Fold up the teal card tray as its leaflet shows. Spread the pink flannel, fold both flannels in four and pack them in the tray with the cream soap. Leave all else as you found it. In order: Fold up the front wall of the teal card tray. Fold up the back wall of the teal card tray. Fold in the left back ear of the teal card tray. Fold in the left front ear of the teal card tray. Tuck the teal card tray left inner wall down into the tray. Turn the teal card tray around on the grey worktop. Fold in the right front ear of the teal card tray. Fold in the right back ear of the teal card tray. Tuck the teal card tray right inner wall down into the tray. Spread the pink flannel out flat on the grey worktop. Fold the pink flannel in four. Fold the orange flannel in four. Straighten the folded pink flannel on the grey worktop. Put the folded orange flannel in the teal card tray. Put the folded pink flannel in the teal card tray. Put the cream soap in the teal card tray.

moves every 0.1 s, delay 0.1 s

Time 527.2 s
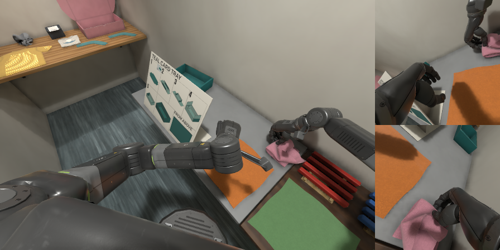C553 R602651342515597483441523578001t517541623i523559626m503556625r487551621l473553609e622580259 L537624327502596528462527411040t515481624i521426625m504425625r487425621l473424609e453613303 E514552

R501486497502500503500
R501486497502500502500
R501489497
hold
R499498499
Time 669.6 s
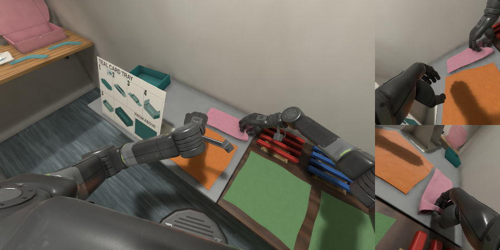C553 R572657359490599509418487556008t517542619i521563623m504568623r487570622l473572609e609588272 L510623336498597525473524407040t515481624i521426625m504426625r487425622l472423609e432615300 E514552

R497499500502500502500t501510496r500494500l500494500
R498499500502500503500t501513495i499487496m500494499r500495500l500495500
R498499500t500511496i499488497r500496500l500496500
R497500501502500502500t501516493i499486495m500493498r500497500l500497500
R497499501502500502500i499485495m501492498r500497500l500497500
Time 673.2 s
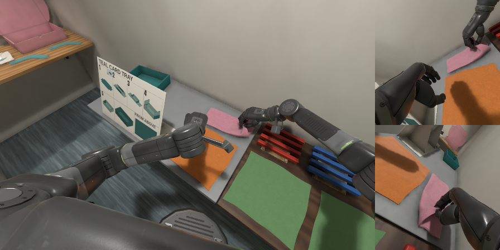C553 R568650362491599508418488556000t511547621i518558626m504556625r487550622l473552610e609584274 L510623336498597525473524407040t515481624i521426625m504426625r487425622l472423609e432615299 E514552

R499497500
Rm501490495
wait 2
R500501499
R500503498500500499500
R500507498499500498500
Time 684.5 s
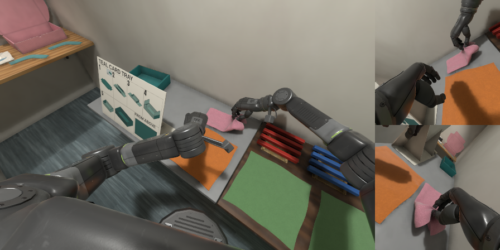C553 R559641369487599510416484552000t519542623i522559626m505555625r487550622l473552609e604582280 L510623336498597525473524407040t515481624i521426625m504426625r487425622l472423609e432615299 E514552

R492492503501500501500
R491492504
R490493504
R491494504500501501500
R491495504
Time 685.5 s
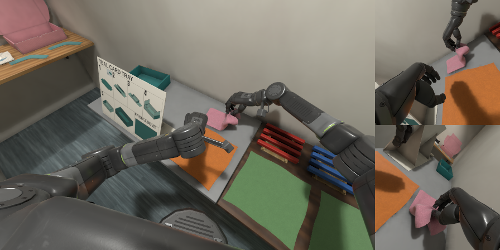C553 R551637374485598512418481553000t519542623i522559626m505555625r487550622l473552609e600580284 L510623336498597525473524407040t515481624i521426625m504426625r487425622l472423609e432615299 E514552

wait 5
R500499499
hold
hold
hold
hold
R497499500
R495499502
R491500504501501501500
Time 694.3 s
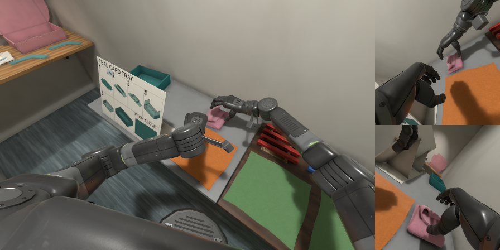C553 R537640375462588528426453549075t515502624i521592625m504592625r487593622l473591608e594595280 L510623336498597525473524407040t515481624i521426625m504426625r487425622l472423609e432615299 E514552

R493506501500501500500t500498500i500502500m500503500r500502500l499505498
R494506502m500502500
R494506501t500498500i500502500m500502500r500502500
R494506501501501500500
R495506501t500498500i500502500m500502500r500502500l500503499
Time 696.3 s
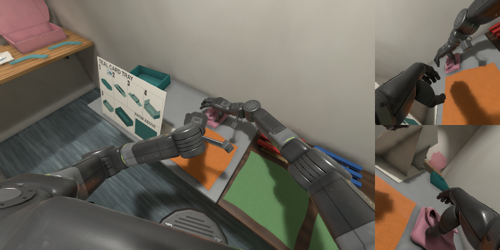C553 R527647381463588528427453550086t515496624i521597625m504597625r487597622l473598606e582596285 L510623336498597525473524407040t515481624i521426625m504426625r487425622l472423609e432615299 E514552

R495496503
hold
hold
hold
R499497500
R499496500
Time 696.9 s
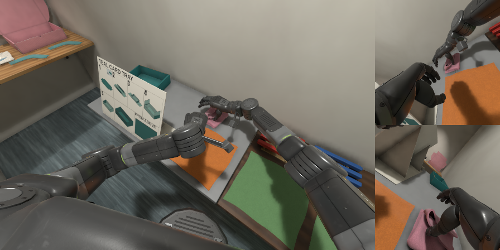C553 R525647382463588528427453550085t515496624i521597625m504597625r487597622l473598606e580595287 L510623336498597525473524407040t515481624i521426625m504426625r487425622l472423609e432615299 E514552

R498494501
R499494501
R498494501
R498495501t500501500r500498500l500499500
R497494501i500499500m500499500r500499500l499500500
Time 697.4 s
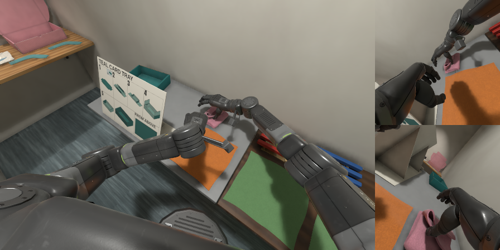C553 R524645383463588528427453550085t515496624i521597625m504597625r487597622l473598606e579595287 L510623336498597525473524407040t515481624i521426625m504426625r487425622l472423609e432615299 E514552

R497494501i499500500m501500500r500499500
R497494502i500499500m500499500l500499501
R496495502t500501500r500499500l500499500
R496494503i500499500m500499500
R496495502l500499500
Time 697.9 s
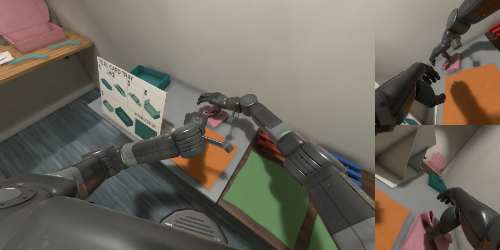C553 R523643385463588528427453550083t515498624i521596625m504596625r487596622l472596606e578593289 L510623336498597525473524407040t515481624i521426625m504426625r487425622l472423609e432615299 E514552

R497495502500501500500i500499500m500499500l500502499
R497496502t500501500i500501500r500499500l499502499
R496495503t500505501i500498500m500499500r500495500l499499500
R496496503500501500500t500501500m500498500r500499500l499502499
R496497503t500504500m500499500r500496500l499500500
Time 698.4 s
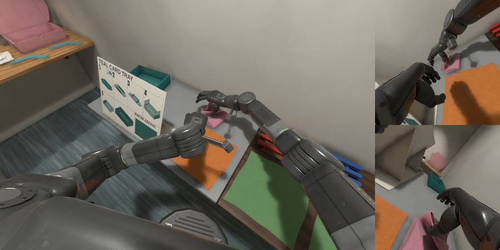C553 R521641386463588529428453551081t515500624i521596625m504595625r487594622l473592608e577592290 L510623336498597525473524407040t515481624i521426625m504426625r487425622l472423609e432615299 E514552

R497498502t500508500i500496500m500497500
R497498501t500499500i501500500m500499500r500502500l499505498
R499498500t500496500i500501500m500501500
Rm500501500
hold
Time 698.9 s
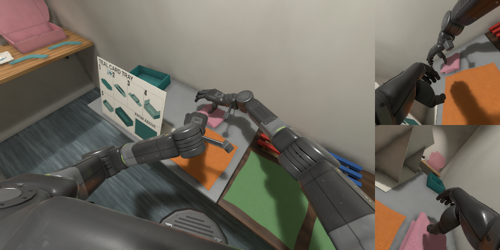C553 R519640388463588529428453552076t515502625i521593625m504593625r487593622l473591608e575591291 L510623336498597525473524407040t515481624i521426625m504426625r487425622l472423609e432615299 E514552

hold
hold
R503495497500501499500t500501500i500499500r500499500l500502499
R506491494499502499500t500508501i500496501m500498500r500497500l500501500
R510485490498503498500t500503500i500497500m500497500
R512482488497503497500t500508500i500496500m500497500r500496500l499499500e532485495
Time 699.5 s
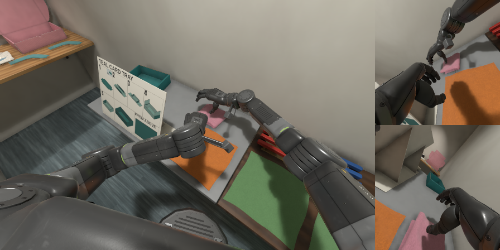C553 R521639387464589529428454553076t515502625i521593626m504594625r487593622l473592608e578591290 L510623336498597525473524407040t515481624i521426625m504426625r487425622l472423609e432615299 E514552

R514480486497503496500t500497499i500501499r500498500
R514482485496503497500t500502500i500497500m500495500r500496500l500497501
R513484484496503497500t500505500i500496500m500497500
R513485484496503497500t501517499i500491500m500495499r500496500l500497501
R513488484496503497500t500502500i500497500m500497500
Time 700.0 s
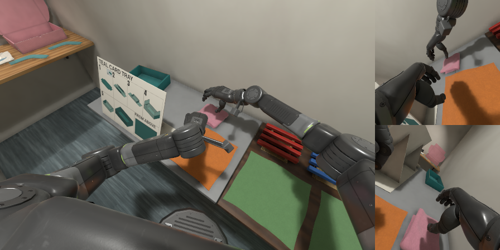C553 R528630380471592525429462560064t515509625i521587626m504588625r487588622l473590609e593583287 L510623336498597525473524407040t515481624i521426625m504426625r487425622l472423609e432615299 E514552

R514489484496504497500t500504500i500496500m500496500r500496500l500497500
R514490483497506497500t499494500i501500500l500498500
R514490482498507498500t500499500i500498500m500498500l500498500e523472492
R513492480498508498500t500501500r500498500l500498500e521471492
R513492479497508498500t501508499i500496500m500498500r500497500l500497500e519473491
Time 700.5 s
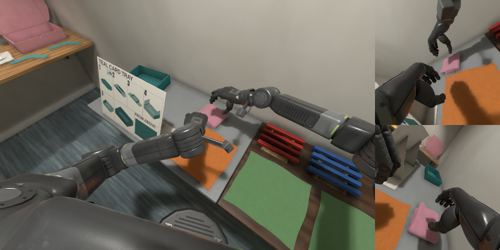C553 R535626372478595523434468568056t515512625i521582626m504583625r487584622l473586609e605572284 L510623336498597525473524407040t515481624i521426625m504426625r487425622l472423609e432615299 E514552

R512493479497508498500t500501500i500499500m500499500e518479488
R512494478497508498500t500509499i500494500m500496500r500497500l500497500e516486488
R512495478497507498500t499499500i500498500m500498500l500499500
R512496478497507498500t500503500i500498500m500499500r500498500l500498500
R510497481498506499500t500497500m500498500
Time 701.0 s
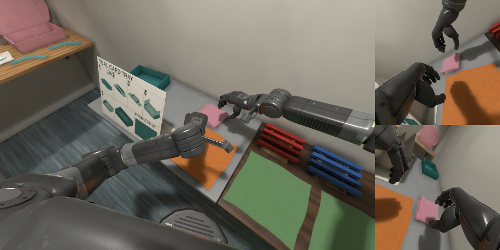C553 R542624362484596521442473577045t515518624i521577626m504580625r487580622l473582609e613563278 L510623336498597525473524407040t515481624i521426625m504426625r487425622l472423609e432615299 E514552

R507498485498505499500r500499500
hold
R501498497m500499500
R499498499500500500500
hold
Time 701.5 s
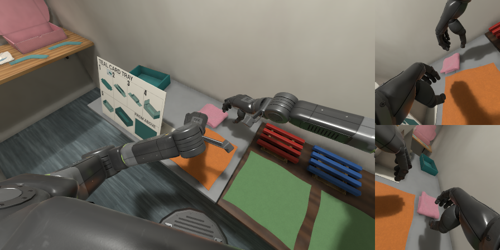C553 R544623357487597520446476581047t515516624i521578626m504578625r487579622l473581609e617564274 L510623336498597525473524407040t515481624i521426625m504426625r487425622l472423609e432615300 E514552

hold
B497502498
B487508493
B474517487
R496497496 B461525481
B453530476
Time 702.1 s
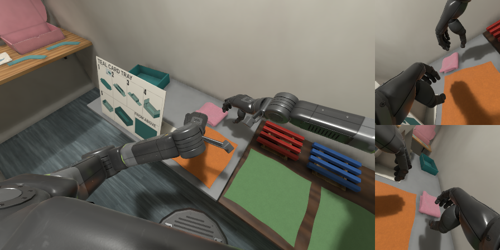C553 R543624356486597520446476581047t515516624i521578626m504578625r487579622l473581609e615564271 L509624335498597525473523406040t515481624i521426625m504426625r487425622l472423609e430615297 E514552

B450532474
B452530476
B458526479
B470519484
B484511491
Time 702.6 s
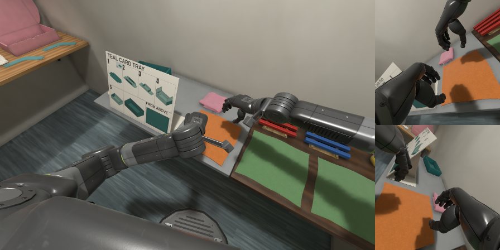C552 R545623358487597520446476581047t515516624i521578626m504578625r487579622l473581609e619564275 L510623337498597526473524407040t515481624i521426625m504426625r487425622l472423609e433615301 E514552

hold
hold
hold
hold
hold
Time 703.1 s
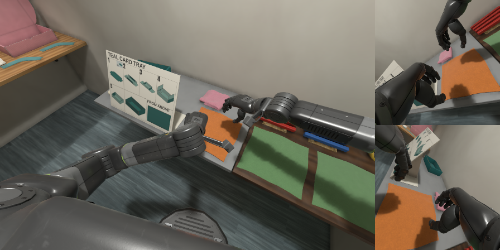C553 R544624357486597520446476581047t515516624i521578626m504578625r487579622l473581609e617564273 L510623336498597525473524407040t515481624i521426625m504426625r487425622l472423609e431615299 E514552

hold
hold
hold
hold
hold
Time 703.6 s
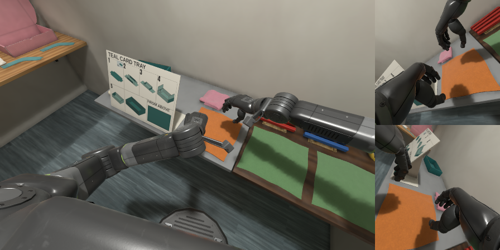C553 R545623357487597520446476581047t515516624i521578626m504578625r487579622l473581609e618564274 L510623336498597525473524407040t515481624i521426625m504426625r487425622l472423609e432615300 E514552

L498500500
R501499495499502500500 L494508504499501500500
R503500492499504501500i500499500r500499500l500499500 L489518510498503501500
R506502488498507502500m500499500 L486524513497504501500
R507504485497510502500m499500500l500499500 L486523514497503501500
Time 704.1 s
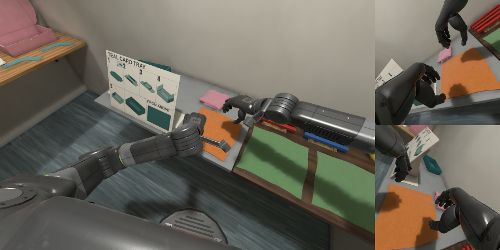C553 R545623356487597520448476582046t515516624i521577626m504578625r487579622l473581609e618565272 L508627338498597524472522407040t515481624i521426625m504426625r487425622l472423609e429615299 E514552

R507504484496511502500t500505500i500497500m500499500r500499500 L488522512497503500500
R506505484496511502500t500501500i500499500m500499500r500499500l500499500 L488521512497503500500
R505506484496510502500t500504500i500498500 L488520512498504500500
R504507484496511502500t500499500i500501500m500499500r500499500l500499500 L489518511498504501500
R503508484496511502500m500499500 L489517510497503501500
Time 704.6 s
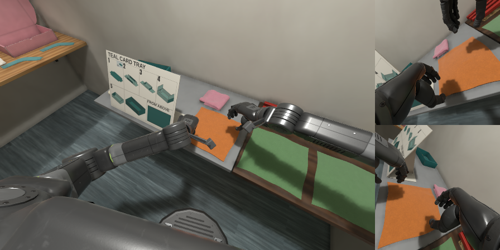C553 R548626349486598516464480591042t515519624i521575626m504577625r487577622l473579609e621570266 L502638344498598519466517408040t515481624i521426625m504426625r487425622l472423609e419613296 E514552

R501507485497511503500t500499500i500501500m500499500r500499500l500499500 L491515509497503501500e489494501
R500508486497510502500 L491515509497503501500e489493502
R499509486496510502500i500499500r500499500l500499500 L492513508498504501500
R497509487496511502500t500504500i500497500m500499500 L493511507497504500500
R496509487496511502500t500499500i500499500m500501500 L494509505497504500500
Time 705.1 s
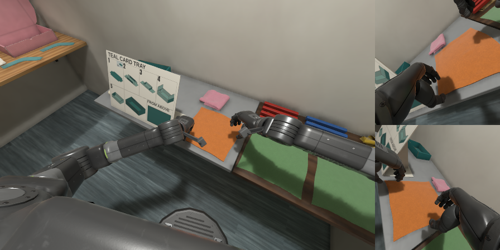C553 R549630342485598513482484597043t515518624i521576626m504576625r487576622l473578609e622575262 L498646349497599514460512409040t515481624i521426625m504426625r487425622l472423609e414611296 E514552

R494510487498511502500t500500501m500499500 L495507505497503500500
R494511488499511503500t500499500 L496506504498503501500
R492512488499511503500 L498504503497503501500
R492512488499511502500 L498502501497503501500
R491513488500511502500e492515501 L499500500
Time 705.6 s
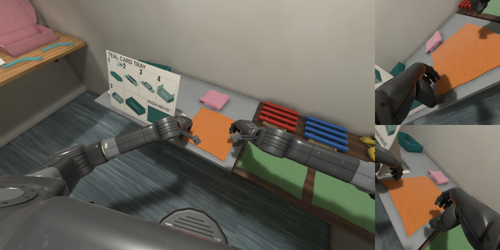C553 R547636336482598512502488599041t515519624i521575626m504575625r488576622l473578609e620582261 L496650351497599509455507411040t515481624i521426625m504426625r487425622l472423609e412609297 E514552

R491515487500511502500 L499499500500501500500
R490516488500511502500 L500499499
R488517488499511502500
R487518489499511503500
R487517489500511503500
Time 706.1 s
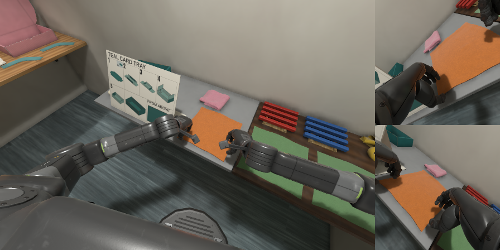C553 R542643331481597515521489597041t515519624i521575626m504575625r488576622l473578609e616591261 L496650352496600508453506412040t515481624i521426625m504426625r487425622l472423609e412608297 E514552

R489515491500509502500
R491511493500507501500
R495506496
hold
hold
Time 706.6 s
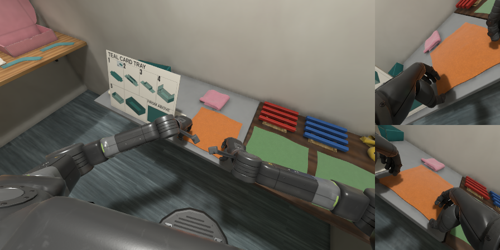C553 R537650327480597517534490594041t515519624i521575626m504575625r488576622l473578609e610599261 L496650351496600508453506412040t515481624i521426625m504426625r487425622l472423609e412608297 E514552

R500499500500500500500
hold
hold
R500499499
L501500499
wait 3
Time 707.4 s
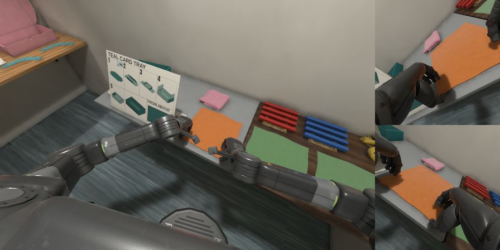C553 R537650327480597517534490594041t515519624i521575626m504575625r488576622l473578609e610599261 L496651351496600508453506412040t515481624i521426625m504426625r487425622l472423609e412609297 E514552

R500501499 L500501500
R500503499 L500503500
R500506499 L500505500
R499507499 L500507500
R499508499 L500508500
R499508499e498501501 L501508500
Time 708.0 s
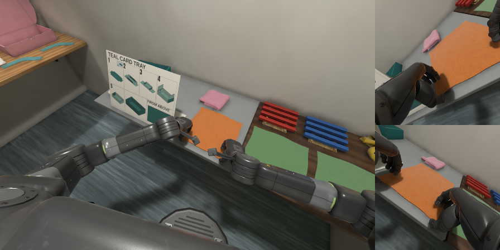C553 R537653327480597517534490594041t515519624i521575626m504575625r488576622l473578609e609600260 L496653352496600508453506412040t515481624i521426625m504426625r487425622l472423609e412609297 E514552

R500508499 L501508500
R500507499 L500508500
R500506499 L500506500
R500505499 L500504500
hold
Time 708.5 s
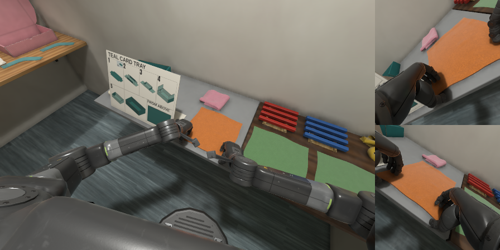C553 R537657327480597517534490594041t515519624i521575626m504575625r488576622l473578609e609601260 L496657352497600508453506412040t515481624i521426625m504426625r487425622l472423609e413610296 E514552

Rt500502500i500498500m500498500r500497500l500498500 L500500500t500498500i500502500m500502500r500502500l500502500
R500500500t500506499i500496499m500499500r500493500l500493500 L500499501t500496500m500501500r500506500l500506500
R501500501t501514497i500492498m500497499 L501500502t501489498i500506499m500503499
R501500502t502524494i500487497m500494498r500495500l500495500 L501500502t500499500i500501500m500502500r500502500l500502500
R501500502t502524493i499487497m500493498r500496500l500497500 L502499502t500498501i500504500m500505500r500502500l500502500
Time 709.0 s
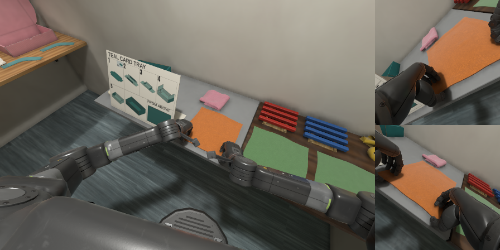C553 R537657327481597517534490594027t516528623i521569624m504572624r488571622l473572609e608601260 L496658353497600508453506412031t516475623i521429625m504428625r487431622l472429609e414611296 E514552

R501500502t502524490i499486496m500491498r500496500l499497500 L501499502t499500501
R501500502t502516493i499489497m500492499r500495500l499495500 L501499502i500503500m500505500r500504500l500504500
R501500502t501512495i500489497m500493499r500494500l500495500 L501500502t500496500i500504500m500504500
R501500502m500494499r500494500l500495500 L502499502t501492498m500502499r500504500l500504500
R501500502500501500500t501512495i500487496m500494499r500494500l500495500 L502499502t502478493i499510497m500505498r500504500l500504500
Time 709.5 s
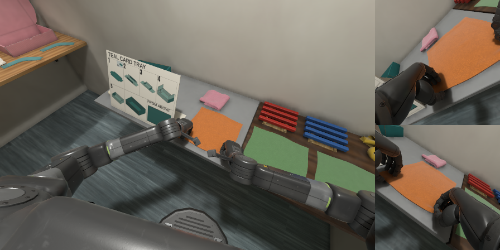C553 R538657328481597517534490594000t517548617i520559623m504562623r488565622l472566609e608601260 L497658354497600508453506412024t515473624i521434625m504434625r487434622l472432609e414611296 E514552

R501500502t502513495i499487496m500494499r500495500l500496500 L501499502t503468487i499516495m500508497r500504500l500504500
R501500502i499489497m501493499r500495500l500496500 L501500502i499515495m500508498
R501500502t502513494i499488496m501492498r500495500l500496500 L501499502i500511496m500506498r500503500l500503500
R501501502t502514493i500486494 L502499502t502483492i500513496m500505499r500503500l500503500
R501501502i500485494m500491497r500496499l500497500 L501499503t502482492i500514496m500505499r500503500l500504500
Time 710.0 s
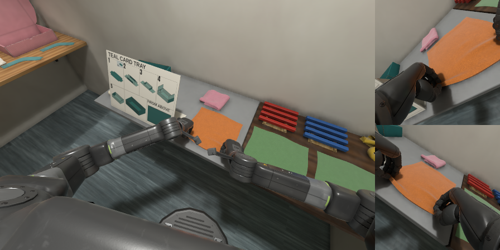C553 R538657330481597518535490593000t517550618i520556624m504560624r488558622l472559609e608601261 L498658355496600508453506412000t517455619i521440623m504441623r487439622l473437609e415611297 E514552

R501501502t502515492 L501499503i499515495m500506499r500503500
Ri499485494r500497500l500498500 L501499502t502481490i499516494m501506498r500503500l500503500
R501501501t502516492i499485494m501491497 L501500501t502480490i499517494m501507498r500504500l500503500
hold
Rt502517491i498485493m501490496r500498500l500499500 Lt502479489i499518493l500502500
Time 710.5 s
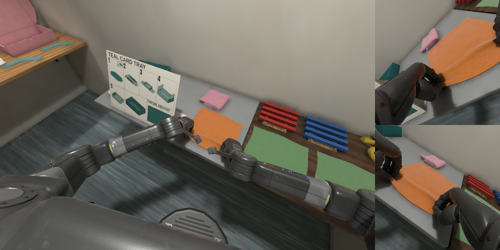C553 R539657331481597518535490593000t517550618i522555624m503559625r488554622l472556609e608601261 L498657356497600508453506412000t517455620i521440625m504443624r487444622l473442609e416610298 E514552

Rt502517491i497484493r500498500l500498500 Lt502478489m500508497r500501500l500502500
Rm501489496 Li499518493r500501500
Li498519493
Rt503518490l500499500 Lt502477488m501508497r500502500l500501500
Ri499482492r500498499 Li498520492l500501500
Rl500499500 Lm501508497l500502500
Li500521492r500501500
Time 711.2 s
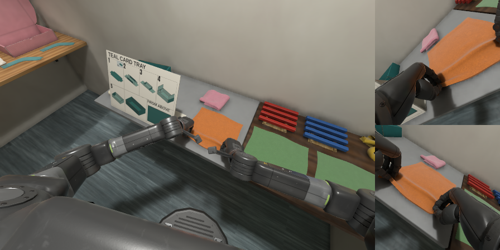C553 R539657331481597518535490593000t517551619i523555625m503558626r488553622l472554609e608601261 L498657356497600508453506412000t517454621i520440625m504445624r487447622l473445609e416611298 E514552

Ri493489495m502489495r500498500l500499500 Lt502476487
hold
Lt502475487m500509496r500501500
Ri497487494 Ll500501500
R500499499t504515492 L500499500i498521491
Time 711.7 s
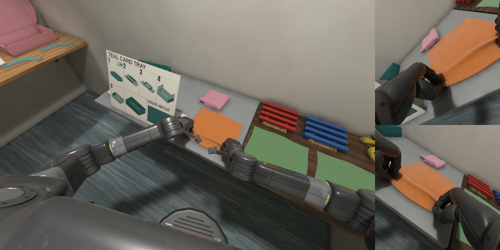C553 R539657331481597518535490593000t515554618i522551624m503558626r488551622l472553609e608601261 L498657356497600508453506412000t518455621i521441626m504445625r487449622l473447609e416610298 E514552

R501495500i498486493 L500495500t502474486i498522491r500501500
R502490501498499501500 L501490501
R503484504497499501500t505516491i499485493m502488494l500499500 L502483503
R503480505497499501500m502486493r500499500e506486508 L503480504m502508496l500501500
R503479506498499501500m502485493 L504479505
